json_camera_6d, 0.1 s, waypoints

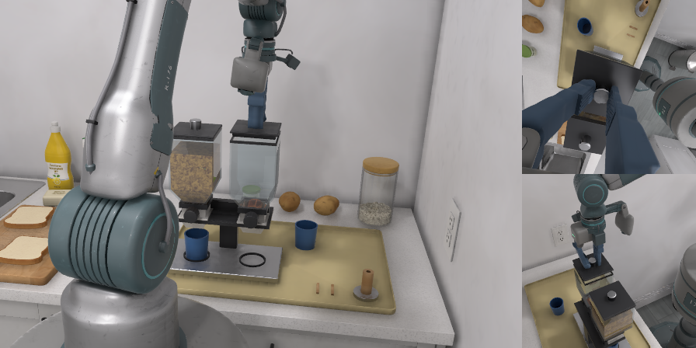R -11 -111 1154, -5 94 35, -11 34 -93, 23. Camera 670, 3 -93 -35
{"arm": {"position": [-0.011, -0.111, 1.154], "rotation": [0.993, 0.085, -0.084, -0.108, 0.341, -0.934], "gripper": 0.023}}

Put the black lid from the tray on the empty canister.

{"arm": {"position": [-0.011, -0.104, 1.157], "rotation": [0.993, 0.073, -0.088, -0.109, 0.360, -0.926], "gripper": 0.000}}
